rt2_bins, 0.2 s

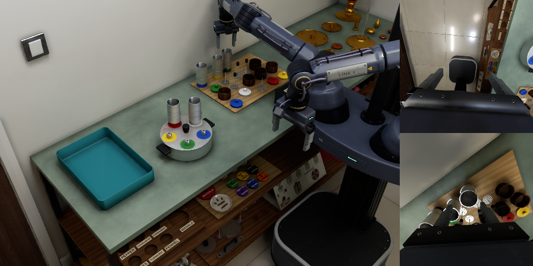R -3 -778 961, 0 0 -100, -89 46 0, 66. L 444 -33 1129, 0 0 -100, 0 -100 0, 110. Base. Camera 1290 533 2011, -49 -57 -66, -75 66 -2

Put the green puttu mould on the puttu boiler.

0 120 126 127 127 128 127 103 128 128 128 128 128 128 0 128 128 128
